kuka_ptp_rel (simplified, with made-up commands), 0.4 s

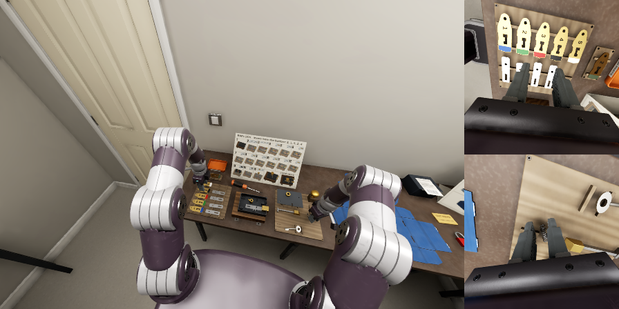R joints 20 45 30 85 2 20 -49, 442 -323 944, 1 1 -100, -47 89 0, 22. L joints 13 33 28 89 0 30 -102, 459 277 1032, 0 0 -100, 100 2 0, 38. Torso joints 869. Base. Camera 23 18 1748, 69 15 -70, 22 -98 0

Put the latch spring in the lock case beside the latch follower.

R: PTP_REL {A1 0.10, A2 0.57, A3 0.03, A4 -0.41, A5 0.00, A6 -0.14, A7 -0.60}
